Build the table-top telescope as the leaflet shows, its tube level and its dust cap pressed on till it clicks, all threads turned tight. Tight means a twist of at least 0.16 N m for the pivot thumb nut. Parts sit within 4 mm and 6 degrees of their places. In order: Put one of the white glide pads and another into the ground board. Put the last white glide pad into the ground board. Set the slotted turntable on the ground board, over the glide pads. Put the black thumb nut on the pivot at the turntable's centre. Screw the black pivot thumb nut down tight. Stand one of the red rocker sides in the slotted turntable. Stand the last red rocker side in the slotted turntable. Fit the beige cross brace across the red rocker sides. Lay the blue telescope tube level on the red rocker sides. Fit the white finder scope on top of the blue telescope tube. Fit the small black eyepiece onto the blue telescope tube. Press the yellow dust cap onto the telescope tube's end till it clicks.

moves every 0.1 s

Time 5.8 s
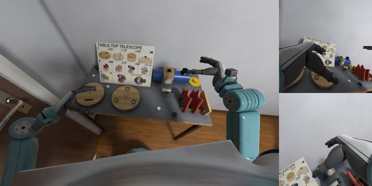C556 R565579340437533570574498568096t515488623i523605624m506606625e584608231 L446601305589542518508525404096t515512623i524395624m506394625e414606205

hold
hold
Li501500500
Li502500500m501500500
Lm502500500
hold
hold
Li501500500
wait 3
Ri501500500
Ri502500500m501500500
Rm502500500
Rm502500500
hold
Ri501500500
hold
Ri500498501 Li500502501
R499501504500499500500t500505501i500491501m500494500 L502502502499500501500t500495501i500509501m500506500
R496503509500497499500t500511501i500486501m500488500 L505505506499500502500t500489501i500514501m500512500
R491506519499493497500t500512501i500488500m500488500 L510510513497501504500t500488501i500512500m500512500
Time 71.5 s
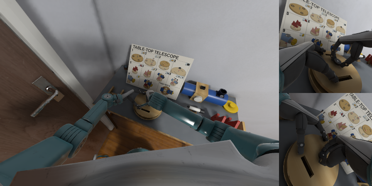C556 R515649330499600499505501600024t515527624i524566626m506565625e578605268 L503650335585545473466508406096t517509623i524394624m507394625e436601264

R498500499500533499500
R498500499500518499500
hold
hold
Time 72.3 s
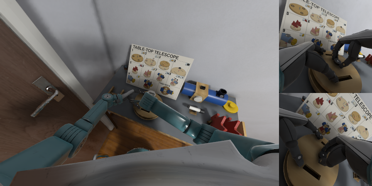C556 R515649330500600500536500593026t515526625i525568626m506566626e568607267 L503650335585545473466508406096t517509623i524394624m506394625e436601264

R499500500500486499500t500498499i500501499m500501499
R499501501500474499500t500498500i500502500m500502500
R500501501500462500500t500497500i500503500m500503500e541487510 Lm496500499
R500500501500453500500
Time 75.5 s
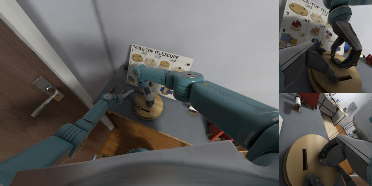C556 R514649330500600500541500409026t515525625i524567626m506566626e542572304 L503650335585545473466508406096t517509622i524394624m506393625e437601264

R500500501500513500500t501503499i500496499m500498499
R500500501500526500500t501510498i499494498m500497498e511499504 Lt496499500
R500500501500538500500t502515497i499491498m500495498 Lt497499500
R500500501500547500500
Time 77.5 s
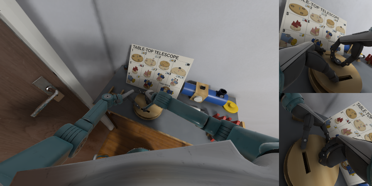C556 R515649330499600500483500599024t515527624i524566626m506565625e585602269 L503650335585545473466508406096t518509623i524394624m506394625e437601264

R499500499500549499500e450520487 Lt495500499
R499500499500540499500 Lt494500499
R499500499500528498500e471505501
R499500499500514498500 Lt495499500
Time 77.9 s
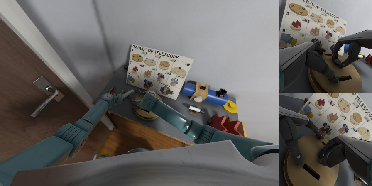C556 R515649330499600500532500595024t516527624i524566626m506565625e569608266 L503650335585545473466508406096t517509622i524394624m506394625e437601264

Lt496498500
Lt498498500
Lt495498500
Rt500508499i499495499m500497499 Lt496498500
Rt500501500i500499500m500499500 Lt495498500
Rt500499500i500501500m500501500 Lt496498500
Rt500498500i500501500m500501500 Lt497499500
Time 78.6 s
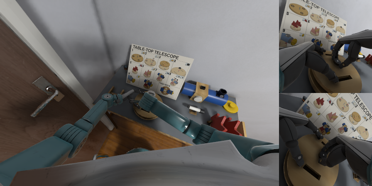C556 R515649330500600500535500594026t516526624i525568626m506566626e567608266 L503650335585545473466508406096t517509622i524394624m506394625e437601264

R499500500500494500500t500498500i500502500m500502500 Lt495498500
R500501501500482500500t500497500i500502500m500502500 Lt499499500m497500500
R501501501500469500500i500503499m500503499 Lt496498500
R501500501499458500500e545484512 Lt497499500
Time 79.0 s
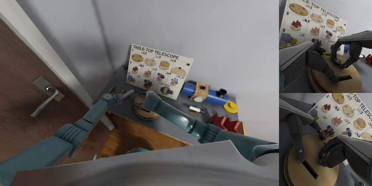C556 R515649330501600500510500599032t515523624i525570626m506569626e575606267 L503650335585545473466508406096t518508622i524394624m506393625e437601264

R500500501499451500500m500502500 Lt495499500m497500501
R500500501500449501500
R500500501500448501500i499500500
R501501501499448500500m501500500 Lm497500500
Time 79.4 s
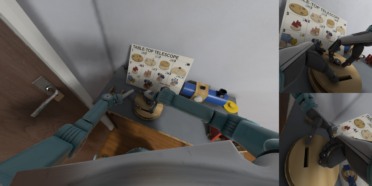C556 R515649330501600500448500585034t515522624i525572625m506571625e593595275 L503650335585545473466508406096t517509623i524394624m506394626e436601264

R501500502499450500500 Lt496499500
R501500502499454501500
R501500502499457501500
R501500503499457500500e486482526
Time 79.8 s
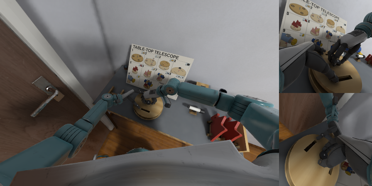C556 R515650330501600500403501522034t515522624i524572625m507571625e596582288 L503650335585545473466508406096t517509623i524394624m507394625e436601264

R499499502499455501500 Lt495499499
R499499501500453501500 Lt497499500
R498500500500450501500 Lt495499500
R499500501500449500500 Lm496500500
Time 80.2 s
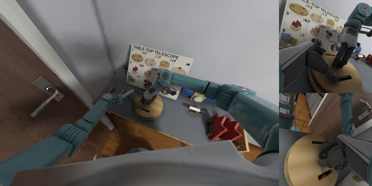C556 R515649330500600500411500454034t515522624i524572625m507571625e583579298 L503650335585545473466508406096t517509623i524394624m507394625e436601264

R499500501500448499500 Lt495498500
R499500500500448499500
R499500500500448499500e442484513 Lt498499500
R500500500500448499500 Lt496499500
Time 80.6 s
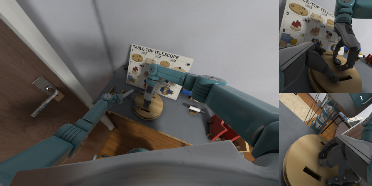C556 R514649330499600500468500405034t515522624i524572625m507571625e559575305 L503650335585545473466508406096t517509623i524394624m506394625e436601264

R500500501501449499500 Lt500499500
R500501500501455499500 Lt495498500
R501501501500463499500 Lt496499500
R501501501500476499500
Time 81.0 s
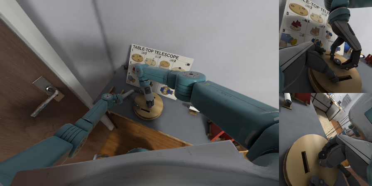C556 R515649330500600500533500406034t515522624i524572625m507571625e543572304 L503650335585545473466508406096t517509623i524394624m506393625e437601264

Lt495499500
Lt496499499
hold
Rt500501500m500498500
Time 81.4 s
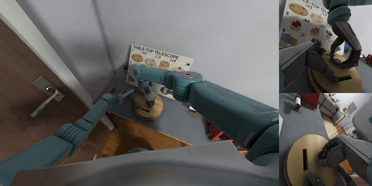C556 R515649330500600500541500409034t515522624i524572625m507571625e541572304 L503650335585545473466508406096t517509623i524394624m506393625e437601264

Rt500505500i500496500m500495500 Lt500499500
Rm500495500
Rt500505500i500496500m500494500 Lt495498500
R500500500t500499500i500496501m500499500
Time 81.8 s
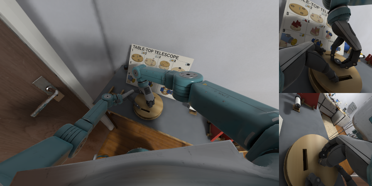C556 R515649330500600500541500409028t515525625i524568625m507567626e541572304 L503650335585545473466508406096t518509622i524394624m506393625e437601264

R500500500500509500500t500502499i500501500m500498499 Lt495499500
R500501501500522500500t500508498i500499499m499496498 Lt496499500m497501500
R500501501500535500500t501514497i499496499m499493498e523501504 Lt495499500
R501501501500545500500t502516496i499494498m500493497 Lt497499500
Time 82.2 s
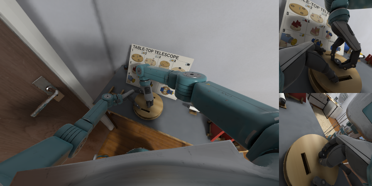C556 R514649330500600500512500401025t514526624i524568625m506565625e546572305 L503650335585545473466508406096t517509623i524394624m506394625e437601264

R501500501500550500500m500494498 Lt495498500
R501500500500551501500i499494499m500493498 Lt500499500
R501500500500552501500 Lt495499500
R501500500500552501500e558508485 Lt496499500
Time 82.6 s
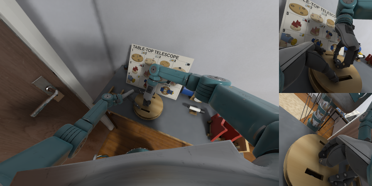C556 R514649330500600500441501419024t514527624i524567625m506565625e569577303 L503650334585545473466508406096t518509623i524394624m507394625e436601264

R501500500500552500500 Lt497499500
R501501499500552500500 Lt495499500
R501501499500550501500 Lt497499500
R501501498500548501500 Lt495499499
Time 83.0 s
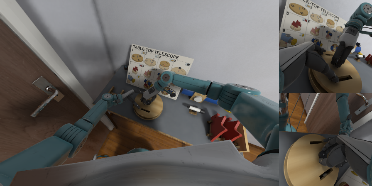C556 R515649331501600500403501474024t514527624i524567625m506565625e589579295 L503650335585545473466508406096t517509623i524394624m507394625e437601264

R500501498500546501500e525513474 Lt496499499
R500501498500545501500e515525467 Lt497499500
R500501498500546500500 Lt495498500
R499501498500548500500t505514497i499493498 Lt496498500
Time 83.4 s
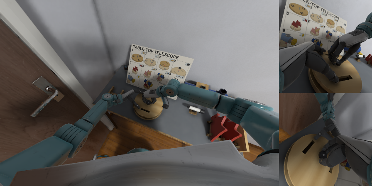C556 R515649331501600499413501549024t514527624i524567625m506565626e596586283 L503650335585545473466508406096t517509623i524394624m507394625e436601264

R499500498501551500500 Lt497499500m496501501
R499500498501552500500 Lt495498500
R499500499501552500500 Lt496498500
R499500499501552500500
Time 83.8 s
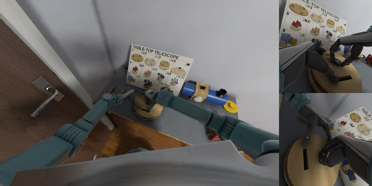C556 R515649330500600499461501592024t515527624i524567625m506565626e587600271 L503650335585545473466508406096t517509623i524394624m506394626e436601264

R498500499501550500500 Lt497499500
R498500499500542500500
R498500499500531499500 Lt495499500m496501500
R498500500500516499500
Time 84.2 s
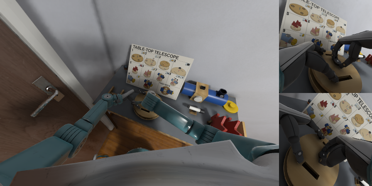C556 R515649330500600500531500595024t516527624i524567625m506565626e569608265 L503650335585545473466508406096t517509623i524394624m506394626e437601264

Lt496499500
hold
Lt495499500
R499500500500500500500t502509498i499495499m500496499 Lt496499500
Rt500502500i500499500m500499500 Lt496499499
Rt500499500i500501500m500501500 Lt500499500m497500500
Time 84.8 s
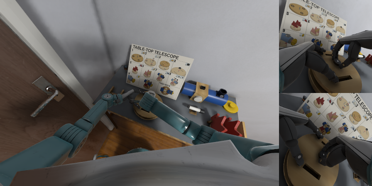C556 R515649330500600500535500594026t515526625i524568626m506566626e567608265 L503650335585545473466508406096t517509623i524394624m506394625e436601264

Rt500499500i500501500m500501500 Lt496499500
R499500500500496500500t501498500i500502500m500502500 Lt496498500
R499500501500485500500t501498500i500502500m500502500 Lt499499500
R500501501500472500500t500497500i500503500m500503500e531492506 Lt495498500
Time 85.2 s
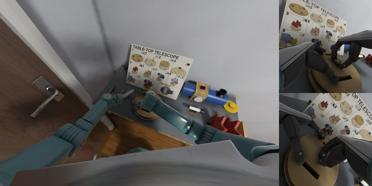C556 R515649330500600500520500598031t516524625i524571626m506569626e570608265 L503650335585545473466508406096t518508623i524394624m506393625e437601264

R500501501500459500500i500501500m500503499 Lt500499500
R501500501500452500500 Lt495499500
R501500501500449500500
R500500501499448501500 Lt496499500
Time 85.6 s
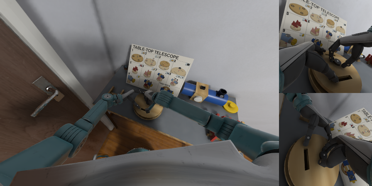C556 R515650330501600500451500587034t515522625i524571626m506571625e588600271 L503650335585545473466508406096t517508623i524394624m506393625e437601264

R500500501499448501500 Lt497499499m497501500
R501500502500449501500 Lt495499499
R502500502500452500500 Lt498499500
R501500502499455500500e497472533 Lt495498500
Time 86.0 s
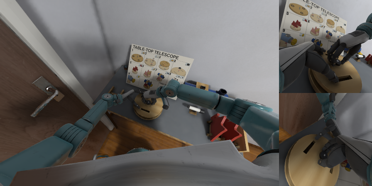C556 R515650330501600500405501532034t515522625i524571626m506571625e596586284 L503650335585545473466508406096t517509622i524394624m506394625e437601264

R500500503499456500500 Lt496498500
R500500502499455501500 Lt495498500
R499500501499453501500 Lt499499500
R499499501500451500500 Lt496498500m497501501
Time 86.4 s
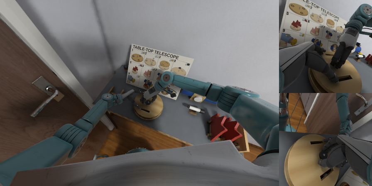C556 R515650330500600500404500474034t515522625i524571626m506571625e587580295 L503650335585545473466508406096t517509622i524394624m506394625e436601264

R499499501500449500500
R499500500500448500500 Lt497499500
R499500500500448500500
R499501500500448499500e441484513 Lt495499500
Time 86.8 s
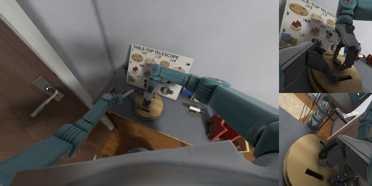C556 R515649330499600500448499414034t515522625i524571626m506571625e566577303 L503650335585545473466508406096t518509623i524394624m507394625e436601264

R500501500501448499500 Lm496501500
R500500501501448499500
R500500500500454499500
R500500501501462499500 Lt496499500
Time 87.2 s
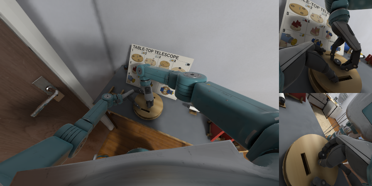C556 R514649330499600499526499403034t515522625i524571626m506571625e545573304 L503650335585545473466508406096t517509623i524394624m506394625e437601264

R501501501501475499500
R500501501501489499500
hold
R500500500500500500500 Lt495499499
